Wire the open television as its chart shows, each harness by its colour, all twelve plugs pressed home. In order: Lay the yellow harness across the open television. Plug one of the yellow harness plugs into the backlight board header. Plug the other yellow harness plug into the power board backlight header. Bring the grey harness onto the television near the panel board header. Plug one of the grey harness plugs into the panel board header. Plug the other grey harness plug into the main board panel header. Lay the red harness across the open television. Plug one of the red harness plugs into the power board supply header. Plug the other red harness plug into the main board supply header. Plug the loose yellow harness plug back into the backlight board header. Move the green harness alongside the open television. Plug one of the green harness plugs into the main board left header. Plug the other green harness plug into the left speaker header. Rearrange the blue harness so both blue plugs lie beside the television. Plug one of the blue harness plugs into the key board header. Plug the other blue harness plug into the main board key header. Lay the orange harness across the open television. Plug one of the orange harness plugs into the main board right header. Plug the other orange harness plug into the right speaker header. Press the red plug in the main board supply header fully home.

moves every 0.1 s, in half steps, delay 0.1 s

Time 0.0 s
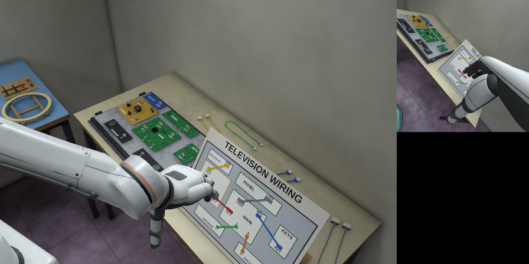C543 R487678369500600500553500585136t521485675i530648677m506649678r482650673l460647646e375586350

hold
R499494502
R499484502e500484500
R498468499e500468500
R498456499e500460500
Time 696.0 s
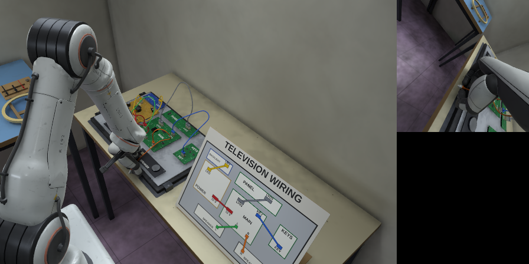C543 R442743462528596507436513575006t524547655i525587657m509562605r486557594l469556585e438583392

hold
Ri500499500
R500500497t500505500i501495500
R497500497
Ri500495500
Rt500503500i500495500
Rt500503500i500495500
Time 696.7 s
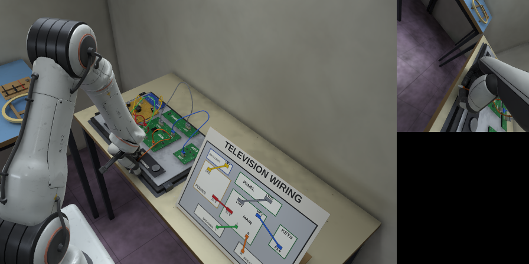C543 R441743462528596507436513575000t524551655i526582657m509562605r486557594l469556585e437583393

Rt500500499i500499499
Rt501503497i501497497m500500497r500500497l501500498
Rt501506496i501494496m500499495r500500496l501501496
R502498499m500500495r500500496
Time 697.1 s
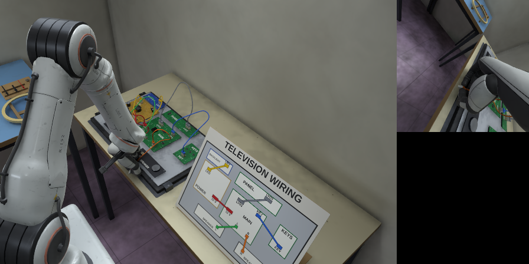C543 R441743462528596507436513575000t524552654i526580656m509562602r486557591l470556583e438583393

Rt501507498i501494498m500500495r500500496l501501496
Rt501507497i501494498m500500495r500500496l501501497
Rm500500496r500500496l501501497
Rm500500496r500501496l500501497
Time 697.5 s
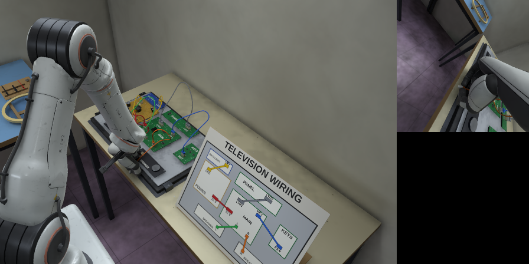C543 R442743462528596507436513575000t524552654i526579656m509562596r486557586l470557578e438583392

Rm500500496r500501496l500500497
Rm500500496r499501496l500500497
Rm500501496r499501497l500501497
hold
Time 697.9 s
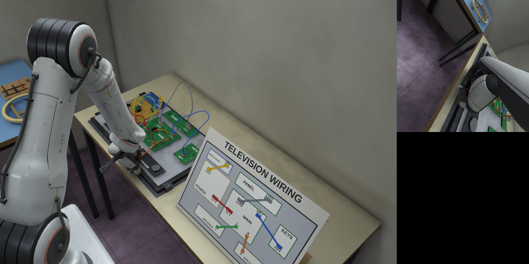C543 R442743462528596507436513575000t524552654i526579656m509562591r486558582l469558574e438583392

R500492497m500502498r500502498l500501498
R502484499
R503474500
R504468505i501493497r499502499
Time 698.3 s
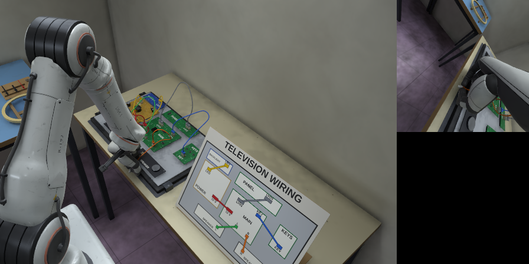C543 R442740462528596507436513575000t524552654i526579656m509564589r486560580l469559573e437581391

R506460510
R510460512
R508474506
R503490500
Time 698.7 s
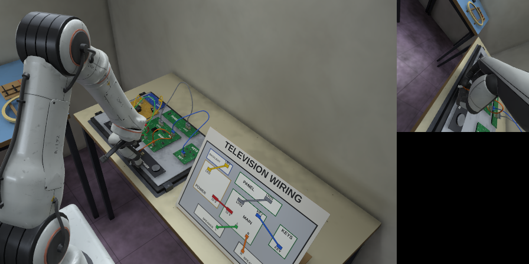C543 R444733465528596507436513575000t524552654i526579656m509564589r485561579l469559572e437577386

hold
hold
R500498500503500497500
R500498503507498496500
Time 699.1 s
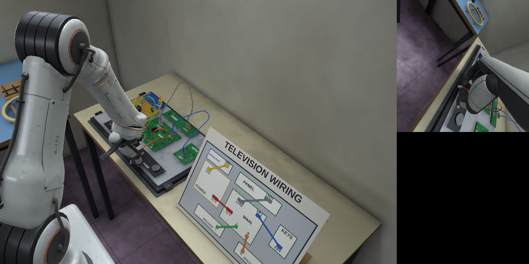C543 R444733465528596508436513575000t524552654i526579656m509564589r485561579l469559572e437577386

R500496503510498497500
R501492502513498494500
R503490503518496490500
R503492503519494489500
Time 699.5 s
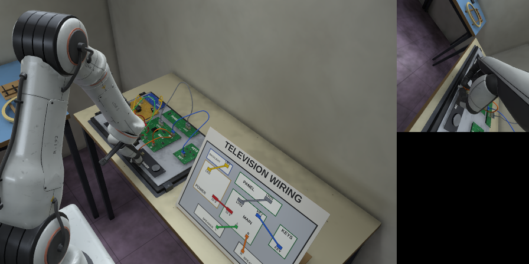C543 R444732467533593518435509575000t524552654i526579656m509564589r485561579l469559572e436576385

R502492506524494488500
R505488509527494485500
R508488509531494481500
R511490509533492480500
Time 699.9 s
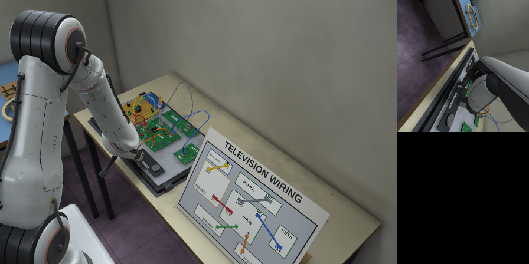C543 R445729470541583537432501573000t524552654i526579656m509564589r485561579l469559572e435577386

R513496510533492480500
R513498512531494481500
R510502512530494483500
R510502512528494484500
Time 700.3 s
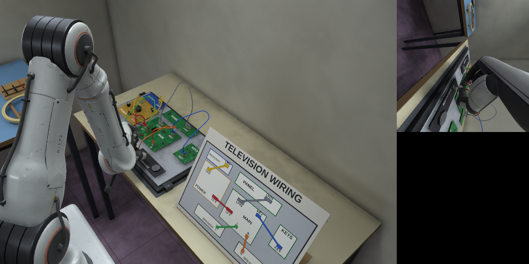C543 R448728474549566557428494569000t524552654i526579656m509564589r485561579l469559572e438583393

R510504512527494485500
R509504511525494484500
R506502508521496488500
R504500505515496493500
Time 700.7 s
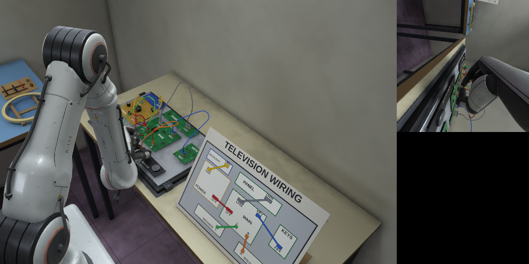C543 R450728477553549569424490564000t524552654i526579656m509564589r485561579l469559572e441592401

R501500502507498496500
hold
R499498498502500499500
hold
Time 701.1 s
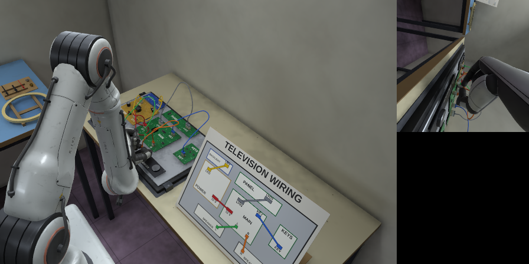C543 R451728478553545572423489563000t524552654i526579656m509564589r485561579l469559572e441594402

hold
R499500498505498496500t502509497i502492496
R499502496508498491500t502509496i502491495
R499504496509498489500t502510496i502490495
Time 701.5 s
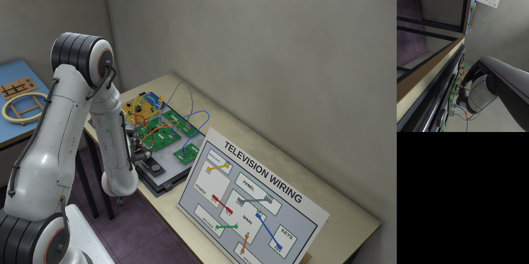C543 R451728477554542573423490563000t525553654i527579656m509564589r485561579l469559572e442596403

R497504497511498488500
R499504496511498488500
R499502496509498489500
R499504496
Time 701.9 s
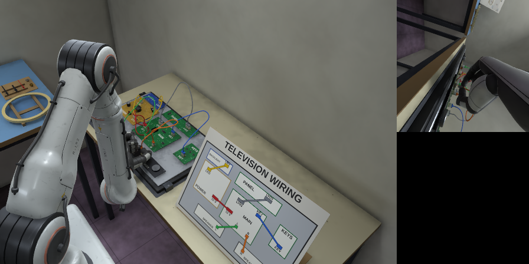C543 R450728477556532577421492561000t525552654i526579656m509564589r485561579l469559572e442602407

R499506496
R500502497502500499500
hold
hold
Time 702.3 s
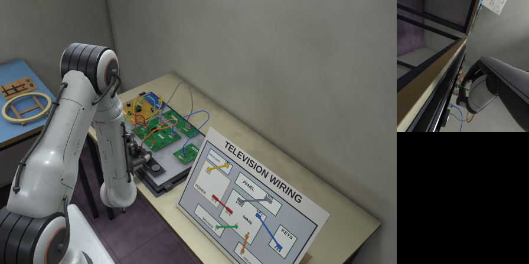C543 R450729477556530577421492560000t525552654i526579656m509564589r485561579l469559572e442604408

hold
R499498498502500499500
hold
R500500497503500500500
R502502499
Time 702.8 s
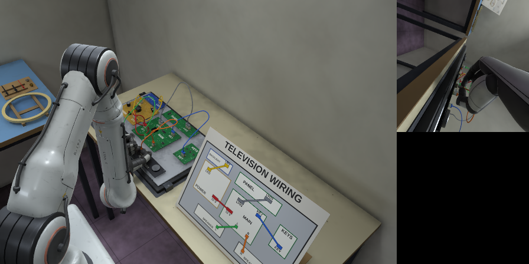C543 R450729477556529578421492560000t525552654i526579656m509564589r485561579l469559572e442605409

R502504499
hold
hold
R500498497
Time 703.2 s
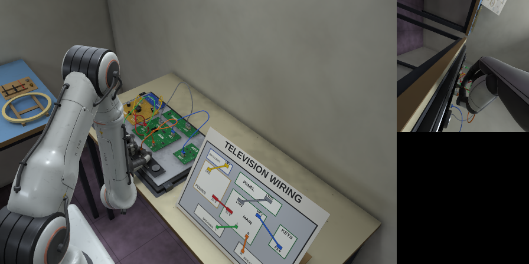C543 R450730477556529578421492560000t524553654i526579656m509564589r485561579l469559572e442606409

R500496497
R502494499
R503494500
hold
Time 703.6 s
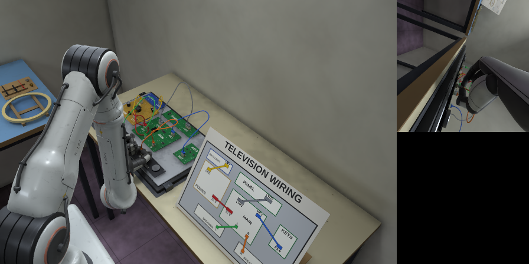C543 R450729477556529578421492560000t525552654i526579656m509564589r485561579l469559572e442605409

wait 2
R497498497
R496498495
hold
R500500497
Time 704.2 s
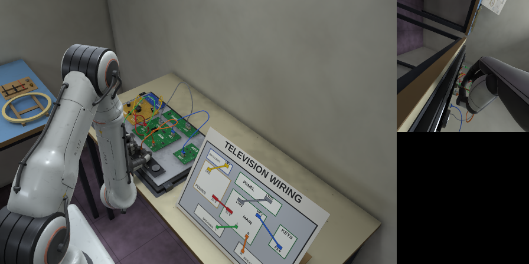C543 R450729477556529578421492560000t525552654i526579656m509564589r485561579l469559572e442605409

R500502497
R500502497
R500502497
R502504499
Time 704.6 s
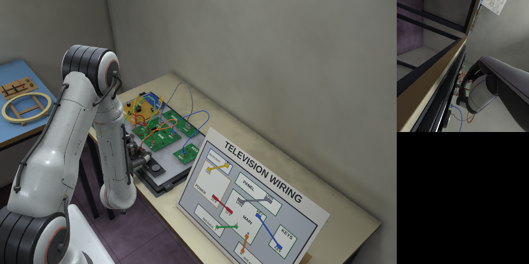C543 R450730477556529578421492560000t524553654i526579656m509564589r485561579l469559572e442606409

hold
hold
hold
hold
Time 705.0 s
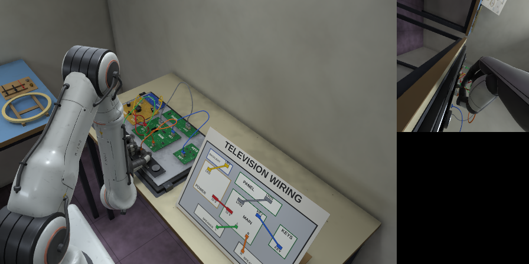C543 R450730477556529578421492560000t524553654i526579656m509564589r485561579l469559572e442606409

R500502497503502503500t503513494i502489495
R502504496505502503500i502488494
R503506497505500503500
R503508497505500503500
Rt504513494
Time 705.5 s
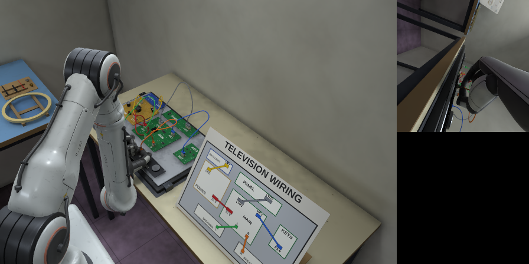C543 R450730477556528578421488560000t524553654i526579656m509564589r485561579l469559572e443609410

R502506496501500502500
hold
hold
hold
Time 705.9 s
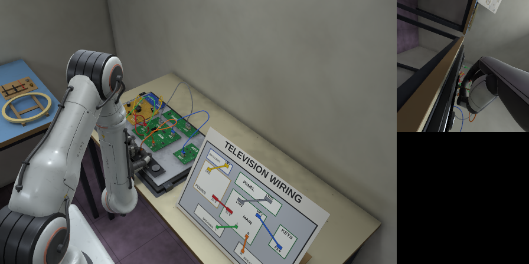C543 R450731477555528579421486560000t523553654i526579656m509564589r485561579l469559572e444609411

R502506499
R502508499t505514493i503487493
hold
R503510497i502486493
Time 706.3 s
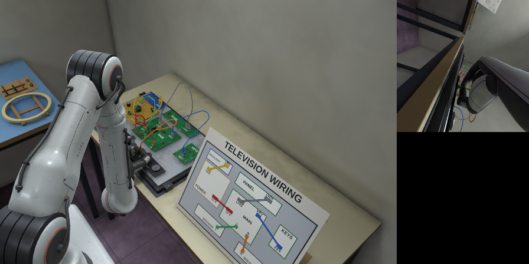C543 R450731477555528579421486560000t523554654i527579656m509564589r485561579l469559572e443609411

Rt505514494
hold
hold
R503508497t506515493i503485492
R504510499t506516493
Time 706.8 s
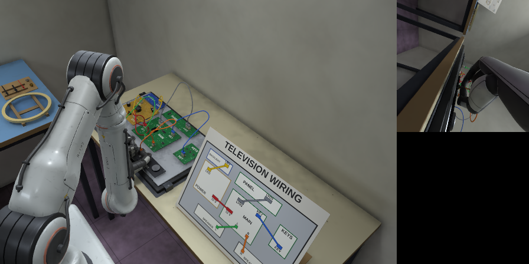C543 R450731477555528579421486560000t522554653i526579656m509564589r485561579l469559572e443610411

hold
R506510498
hold
hold
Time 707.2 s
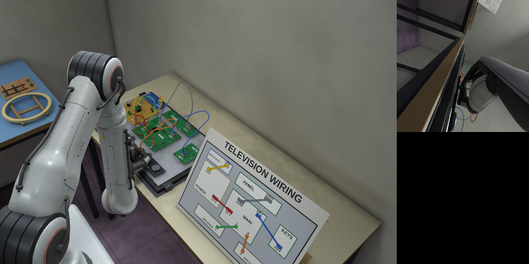C543 R450732477555528579421486560000t522554653i526579656m509564589r485561579l469559572e444610411

R504508499
hold
hold
hold
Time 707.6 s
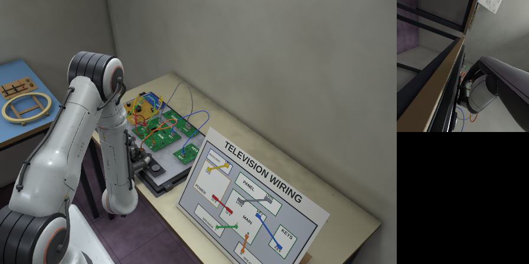C543 R450732477555528579421486560000t522554653i526579656m509564589r485561579l469559572e444610411

R504508499t507517492i503482490
R506508500i504482490
R506508500t507518491
R507508499t508516492i500484491
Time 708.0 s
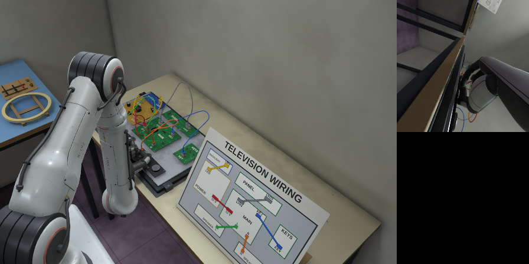C543 R450732477555528579421486560000t521555654i527578656m509564589r485561579l469559572e444611411

R508506501
hold
Rt510518491
hold
Rt508514493i503487493
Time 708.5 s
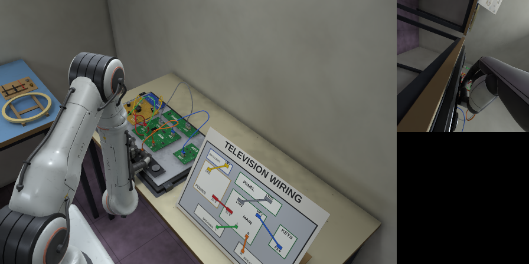C543 R450732477555528579421486560000t521555654i526578656m509564589r485561579l469559572e444611411

R504502499t503505498i501495498
R502498499500500500500t499499500i499500500
Rt499498500i499501500
Rt500498500i499502500
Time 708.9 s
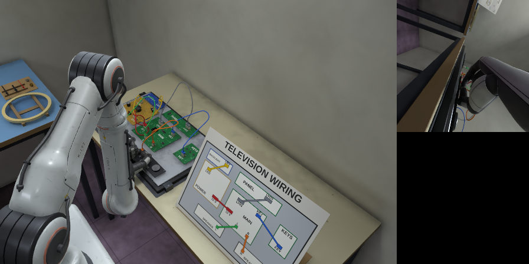C543 R450732477555528579421486560000t521553654i526579656m509564589r485561579l469559572e444611411

Rt500498500i499503500
Rt500498499
Ri500502500
Rt502499500i500502500m500499504r500499502l500499502
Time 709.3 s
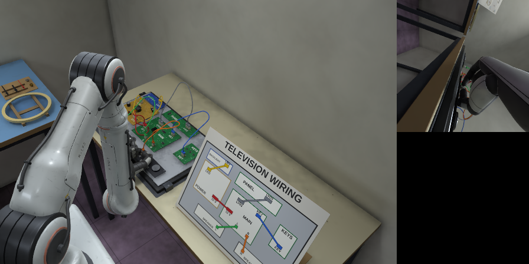C543 R450732477555528579421486560001t520551653i526582656m509564589r485561579l469559572e444611411

Rm500499508l500500504
Rt503499501i500501501m500499508r500497509l500499505
Rm500500508r500499506l502497507
R499490498494506502500m500499507r500499504l501497506
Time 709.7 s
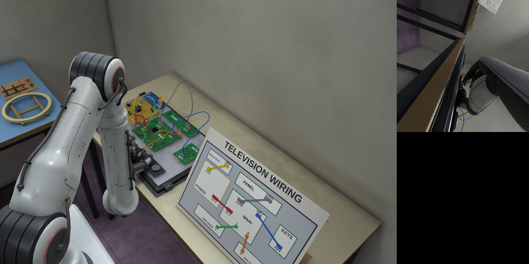C543 R450732477555528579421486560002t523549654i526584657m509562598r486558587l469557578e444611411

R500480500484514503500m500498505r500500503l501499503
R502476499478520505500m500500503l500500503
R502476499477520507500m500501503r500500503
R503480500477520507500r500500503l501500502
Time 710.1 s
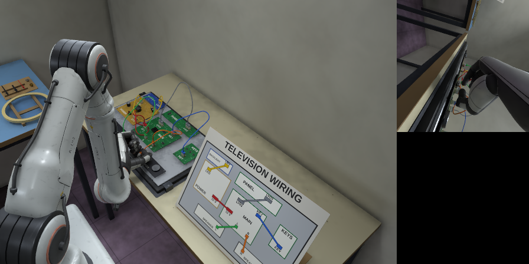C543 R451729477563540567430493571002t524549654i526584657m509562604r486558590l469556583e435597406

R504486505477520507500r500500503l501500502
R501492502484512506500r500499502
Rr500499502
R500498497498502501500
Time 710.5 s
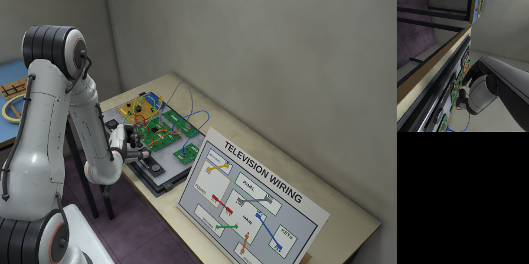C543 R452728477567550555437499577002t524549654i526584657m509562605r486557593l470556585e430589400

hold
hold
hold
R500500497495498507500t500498500i499503500
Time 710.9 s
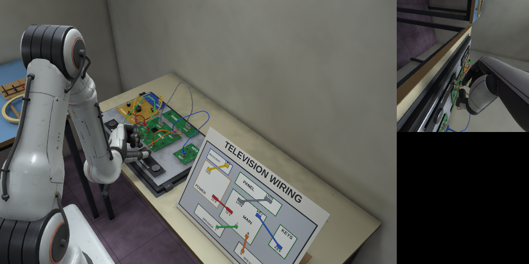C543 R452727477567550555437499578002t524549654i526584657m509562605r486557594l470556585e430589400

R499500498488498513500
R496498498481496521500
R493496498476496528500t501499500
R496494495475496532500
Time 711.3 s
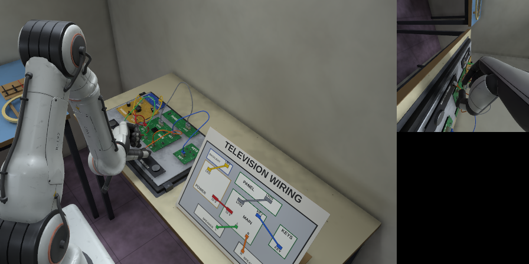C543 R450729477560563550436500576006t524547654i525587657m509562606r486557594l470556585e432585396

R496494495473494530500
R498494494475496526500
R500494497478496524500
R502496496483498523500
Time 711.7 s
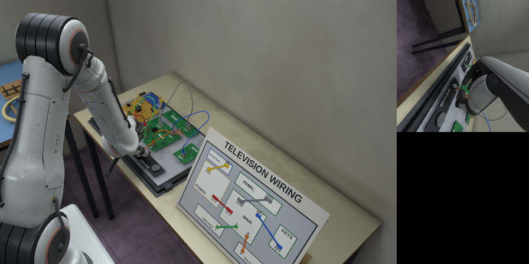C543 R449729475542583537432502574006t525547654i525587657m509562606r486557594l470556585e436578388

R502496496483498520500
R500496497486498517500
R500498500487498516500
R499500498488498513500
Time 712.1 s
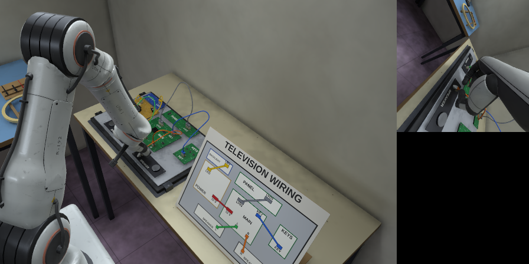C543 R449729475530591527431501573006t525547654i525587657m509562606r486557594l470556585e439578387

R499500498488498513500
R502500499489498515500
R502500499489498515500
R500500500488498513500
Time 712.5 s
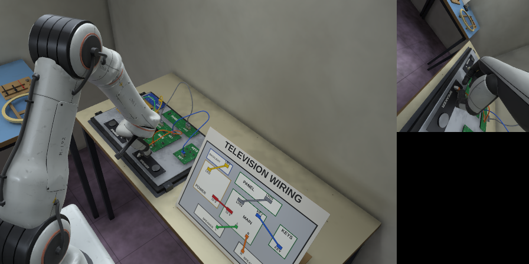C543 R448729475521596519430501571006t525547654i525587657m509562606r486557594l470556585e442580388

R500500500486498514500
R502500499486498517500
R502500499484498519500
R500502500483498520500
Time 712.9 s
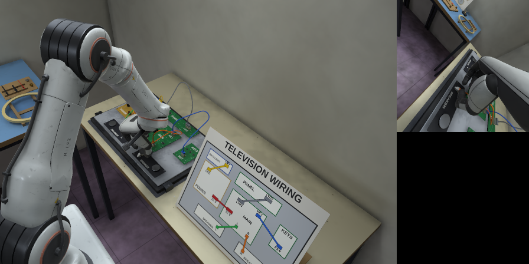C543 R448730474509599509429500570006t525547654i525587657m509562606r486557594l470556585e446583391

R502502499481498518500
R502500496485498516500
R502500496489498512500
hold
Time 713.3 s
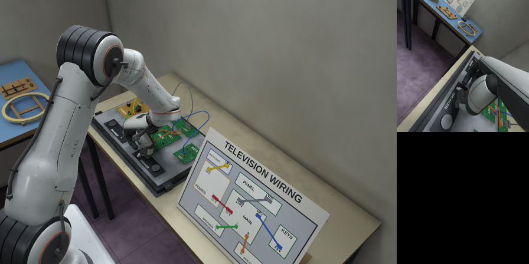C543 R448731474497600497427500569006t525547654i525587657m509562606r486557594l470556585e450589394

hold
hold
R503506503500506500500
R505516509502510499500
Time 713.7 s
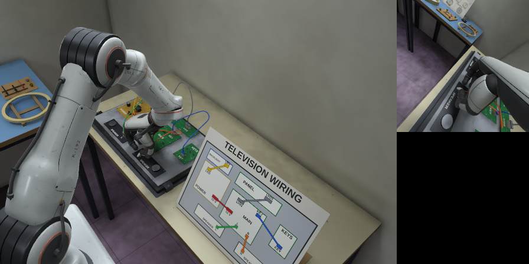C543 R448732474497600496428500570006t525547654i525587657m509562606r486557594l470556585e450589395

R505518506
R503514500
hold
hold
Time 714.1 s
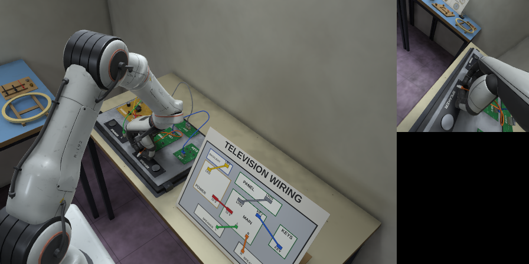C543 R449735475497600497430500572006t525547654i525587657m509562606r486557594l470556585e451591396

Rl501499500
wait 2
R500500497
R500504497
hold
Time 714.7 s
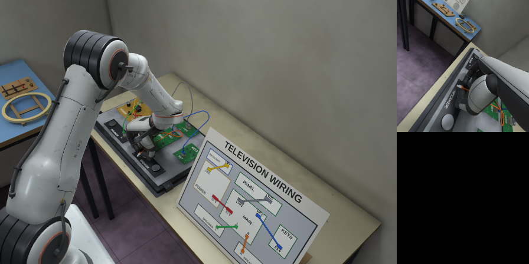C543 R449735475497600497430500572006t525547654i525587657m509562606r486557594l470555585e451592396

R499502498l500501500
hold
R499502498
R500500497
